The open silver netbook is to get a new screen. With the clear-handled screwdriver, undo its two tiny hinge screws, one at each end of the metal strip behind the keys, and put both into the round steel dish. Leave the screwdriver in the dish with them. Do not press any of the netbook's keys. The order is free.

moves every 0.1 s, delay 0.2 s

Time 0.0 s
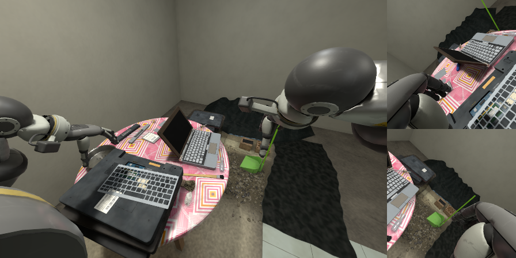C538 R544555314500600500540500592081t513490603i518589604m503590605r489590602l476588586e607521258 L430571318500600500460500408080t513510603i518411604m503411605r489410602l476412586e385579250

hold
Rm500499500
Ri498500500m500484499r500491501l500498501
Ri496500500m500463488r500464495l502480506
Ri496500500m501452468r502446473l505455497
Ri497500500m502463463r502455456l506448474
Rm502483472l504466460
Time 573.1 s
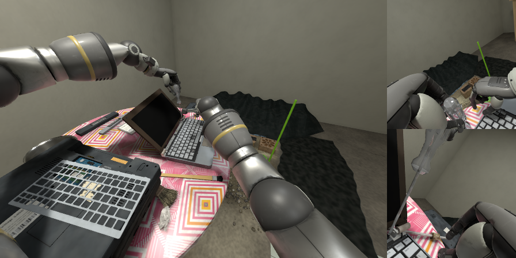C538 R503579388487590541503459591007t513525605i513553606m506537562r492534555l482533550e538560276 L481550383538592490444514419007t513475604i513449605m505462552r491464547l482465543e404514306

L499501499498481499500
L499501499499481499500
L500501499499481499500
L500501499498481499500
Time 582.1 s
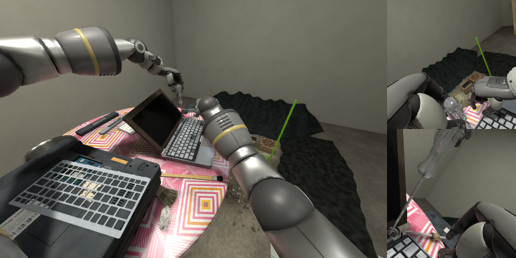C538 R503579388487590541503459591007t513525605i513553606m506537562r492534555l482533550e538560276 L484550383532594490443511419007t514475604i513449605m505462552r491464547l482465543e407509308

L500504499499481500500
L500505498499481500500
L500505499499481499500
L499505499499481499500
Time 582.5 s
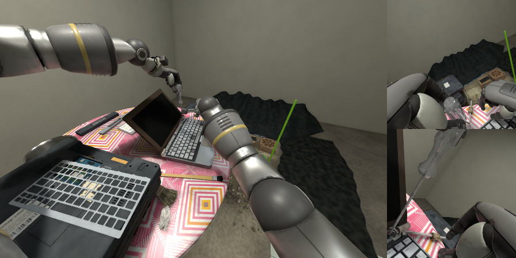C538 R503579388487590541503459591007t513525605i513553606m506537562r492534555l482533550e538560276 L483550383535594499468510406007t514475604i513449605m505462552r491464547l482465543e407503305

R500501501 L500505499499481499500
L500505499499481499500t500482494i503518493
L500505499499481499500
L500505499499481500500
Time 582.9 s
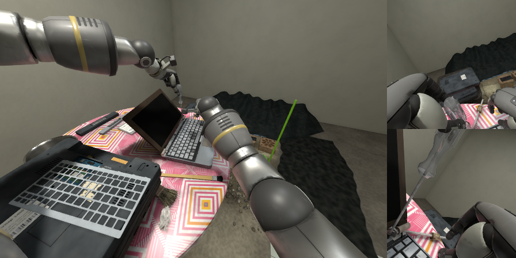C538 R503579388487590541503459591007t513525605i513553606m506537562r492534555l482533550e538560277 L483550383536593508496510401007t514475604i513449605m505462552r491464547l482465543e408498305

L500505499499480500500
L500505499499480499500
L500505499499481499500
L501505499499481500500
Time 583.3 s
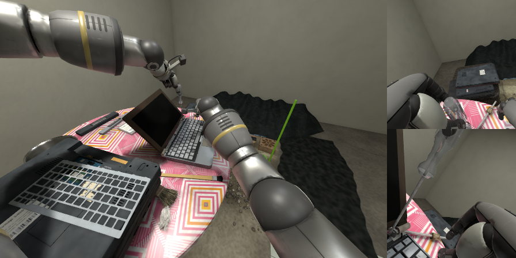C538 R503579388487590541503459591007t513525605i513553606m506537562r492534555l482533550e538560277 L483550383533593517525509404007t513475604i514449605m505462552r491464547l482465543e413495306

L501505499499481500500
L500505500499481499500
L500505500499481499500
L501505499499481499500
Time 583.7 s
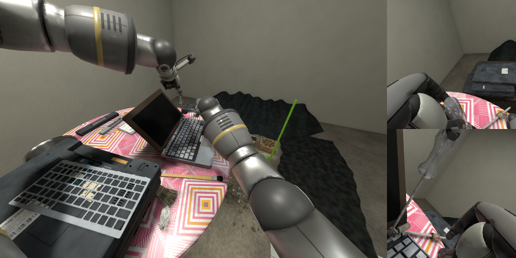C538 R503579388487590541503459591007t513525605i513553606m506537562r492534555l482533550e538560277 L483550383528593525551508414007t513475604i514449605m505462552r491464547l482465543e420492308

L501505499499481499500
L501505499499481500500
L501505499499481500500
L501505500499481499500
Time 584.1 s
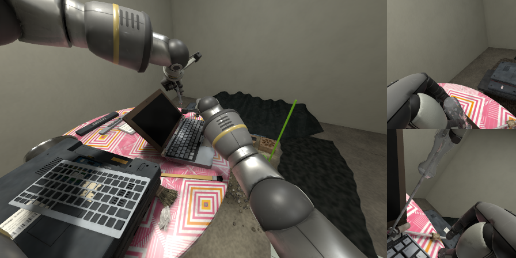C538 R503579388487590541503459591007t513525605i513553606m506537562r492534555l482533550e538560277 L483550383522592532573506432007t513475604i514449605m505462552r491464547l482465543e429491310

L501505500499481499500
L501505500499481499500
L501505500499481499500
L501505500499481499500
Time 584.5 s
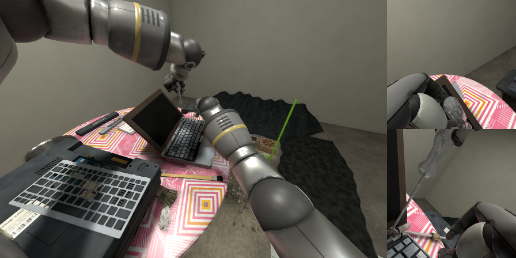C538 R503579388487590541503459591007t513525605i513553606m506537562r492534555l482533550e538560277 L483550383513592536590505456007t513475604i513449605m505462552r491464547l482465543e438490313

L502505500499481499500
L501505500499485500500
hold
L499505501500498500500
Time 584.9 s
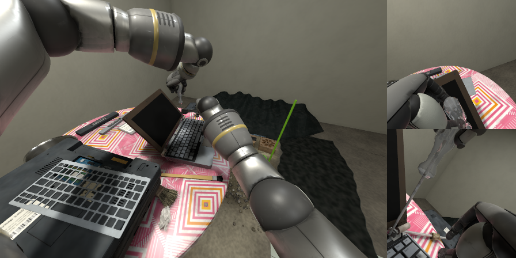C538 R503579388487590541503459591007t513525605i513553606m506537562r492534555l482533550e538560276 L484550383504593538598503482007t513475604i514449605m505462552r491464547l482465543e442500317

hold
hold
L500500500e498504501
L500499500e497510503
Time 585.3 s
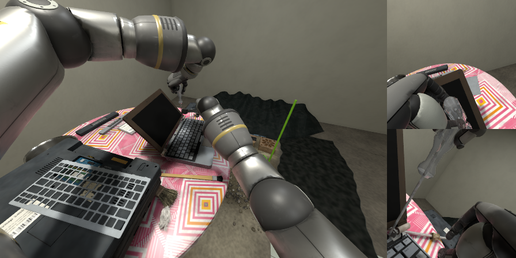C538 R503579388487590541503459591007t513525605i513553606m506537562r492534555l482533550e538560277 L483550383503592538599503486007t513475604i514449605m505462552r491464547l482465543e442501317

L501499501e498510503
L502499500e500507502
Le500504501
hold
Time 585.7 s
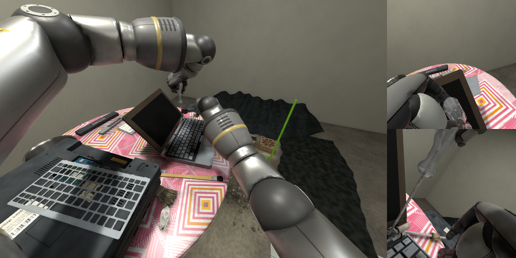C538 R503579388487590541503459591007t513525605i513553606m506537562r492534555l482533550e538560276 L484549382503593537599503486007t513475604i513449606m505462552r491464547l482465543e441504318

hold
hold
hold
hold
